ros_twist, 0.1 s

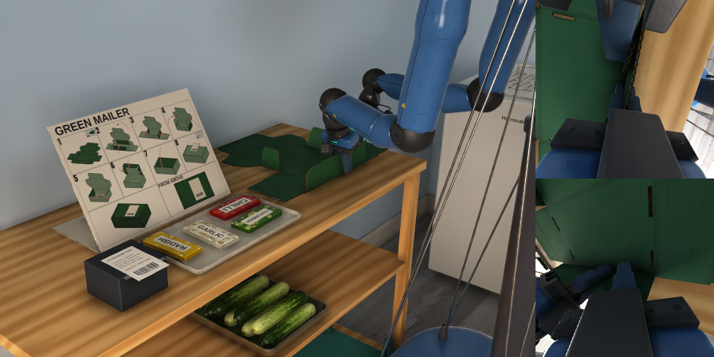R 457 -65 34, 1 47 -88, 0 -88 -47, 0. L 435 -2 19, 1 -34 -94, -100 0 -1, 7. Base. Camera -524 1486 731, 59 -70 -39, -77 -64 0

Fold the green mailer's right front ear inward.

right_twist: {linear: {x: 0.089, y: -0.050, z: 0.033}, angular: {x: -0.27, y: -0.19, z: 0.71}}
right_gripper: {position: 0.040}
left_twist: {linear: {x: 0.000, y: 0.000, z: 0.000}, angular: {x: 0.00, y: 0.00, z: 0.00}}
left_gripper: {position: 0.005}
cmd_vel: {linear: {x: 0.000, y: 0.000}, angular: {z: 0.00}}
